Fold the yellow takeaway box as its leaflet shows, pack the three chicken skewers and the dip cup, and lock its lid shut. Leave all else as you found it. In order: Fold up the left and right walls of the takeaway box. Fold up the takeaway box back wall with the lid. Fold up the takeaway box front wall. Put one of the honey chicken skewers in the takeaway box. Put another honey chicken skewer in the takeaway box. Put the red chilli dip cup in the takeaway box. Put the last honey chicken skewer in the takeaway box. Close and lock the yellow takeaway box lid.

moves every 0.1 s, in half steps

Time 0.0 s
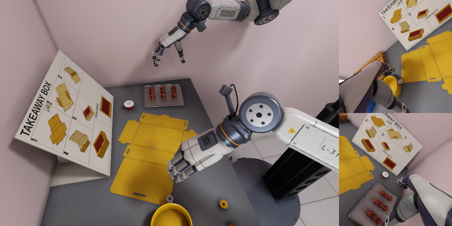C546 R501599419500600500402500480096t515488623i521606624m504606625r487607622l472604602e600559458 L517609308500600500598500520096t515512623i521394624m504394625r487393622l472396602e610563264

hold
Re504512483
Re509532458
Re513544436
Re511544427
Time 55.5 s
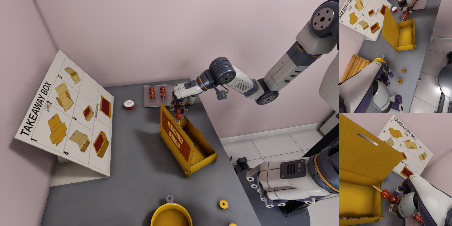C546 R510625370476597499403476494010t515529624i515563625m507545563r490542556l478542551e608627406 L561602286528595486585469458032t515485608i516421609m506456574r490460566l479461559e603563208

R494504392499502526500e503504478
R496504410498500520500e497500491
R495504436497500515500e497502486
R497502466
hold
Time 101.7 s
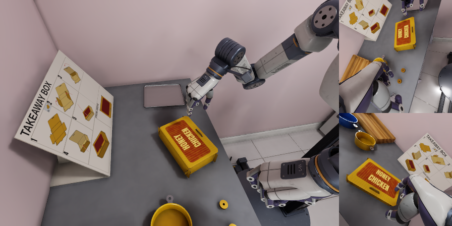C546 R527615368500600500413500451038t515510624i515583626m506543574r491540565l479539559e596619422 L561602286528595486586469458032t515485608i516421609m506456574r490460566l479461559e604563208

R493426580
R493428580e474452562
R495440564e482444572
R496456548e488446567
R498476528e496466541
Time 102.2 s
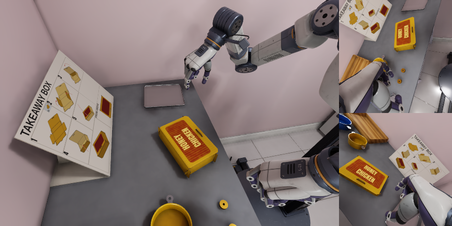C546 R526600385500600500413500451039t515509624i515584625m506543574r491540565l479539559e591607438 L561602286528595486586469458032t515485608i516421609m506456574r490460566l479461559e604563208

hold
hold
hold
R500500500
hold
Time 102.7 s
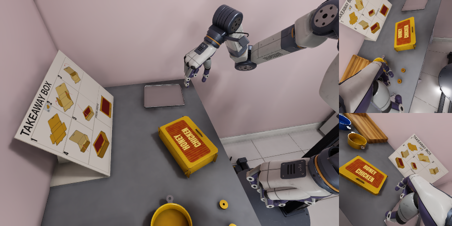C546 R526599385500600500413500451039t515509624i515584625m506543574r491540565l479539559e591605440 L561602286528595486586469458032t515485608i516421609m506456574r490460566l479461559e604563208

R500500500
hold
hold
hold
hold
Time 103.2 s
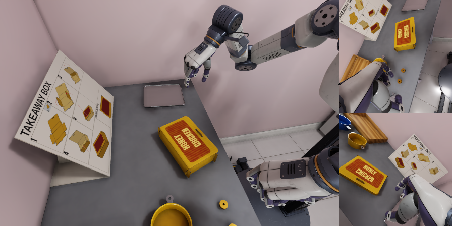C546 R526599385500600500413500451039t515509624i515584625m506543574r491540565l479539559e591605440 L561602286528595486586469458032t515485608i515421609m506456574r490460566l479461559e604563208

done
